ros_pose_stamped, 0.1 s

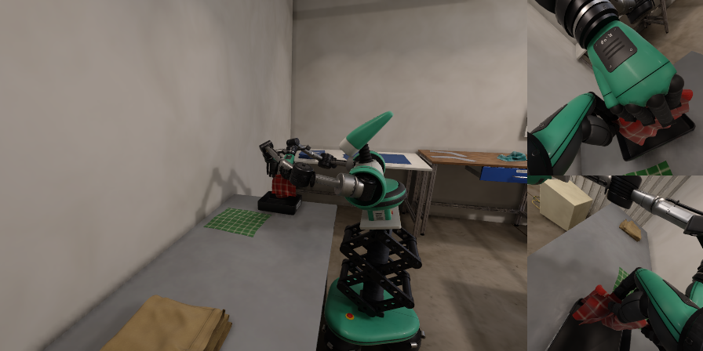R 493 25 226, -1 4 -100, -1 100 4, 0, tips 15 40 123, 16 56 126, 3 55 125, -13 52 123, -27 51 109. L 591 25 225, 0 3 -100, -6 100 3, 0, tips 12 -47 121, 18 -59 126, 4 -52 123, -12 -50 121, -28 -52 110. Base. Camera 42 1440 681, 38 -88 -29, -92 -40 -1
right_pose: {position: {x: 0.4935, y: 0.0246, z: 0.2260}, orientation: {x: 0.005, y: -1.000, z: -0.020, w: 0.004}}
right_gripper: {position: 0.0004}
right_thumb: {thumb_x: 0.0146, thumb_y: 0.0401, thumb_z: 0.1233}
right_index: {index_x: 0.0163, index_y: 0.0563, index_z: 0.1255}
right_middle: {middle_x: 0.0035, middle_y: 0.0547, middle_z: 0.1245}
right_ring: {ring_x: -0.0132, ring_y: 0.0515, ring_z: 0.1228}
right_little: {little_x: -0.0273, little_y: 0.0513, little_z: 0.1091}
left_pose: {position: {x: 0.5914, y: 0.0250, z: 0.2249}, orientation: {x: -0.030, y: 0.999, z: 0.014, w: 0.002}}
left_gripper: {position: 0.0000}
left_thumb: {thumb_x: 0.0120, thumb_y: -0.0471, thumb_z: 0.1209}
left_index: {index_x: 0.0176, index_y: -0.0592, index_z: 0.1260}
left_middle: {middle_x: 0.0039, middle_y: -0.0520, middle_z: 0.1233}
left_ring: {ring_x: -0.0125, ring_y: -0.0501, ring_z: 0.1214}
left_little: {little_x: -0.0279, little_y: -0.0522, little_z: 0.1096}
base: {forward: 0.0000, left: 0.0000, turn_left: 0.000}

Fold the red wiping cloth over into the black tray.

right_pose: {position: {x: 0.5049, y: -0.0061, z: 0.2256}, orientation: {x: 0.005, y: -1.000, z: -0.018, w: 0.005}}
right_gripper: {position: 0.0000}
right_thumb: {thumb_x: 0.0189, thumb_y: 0.0692, thumb_z: 0.1083}
right_index: {index_x: 0.0200, index_y: 0.0365, index_z: 0.1173}
right_middle: {middle_x: 0.0044, middle_y: 0.0468, middle_z: 0.1206}
right_ring: {ring_x: -0.0122, ring_y: 0.0499, ring_z: 0.1219}
left_pose: {position: {x: 0.6030, y: -0.0057, z: 0.2244}, orientation: {x: -0.030, y: 0.999, z: 0.013, w: 0.004}}
left_thumb: {thumb_x: 0.0187, thumb_y: -0.0697, thumb_z: 0.1086}
left_index: {index_x: 0.0195, index_y: -0.0371, index_z: 0.1169}
left_middle: {middle_x: 0.0048, middle_y: -0.0470, middle_z: 0.1209}
base: {forward: 0.0001, left: 0.0000, turn_left: 0.000}
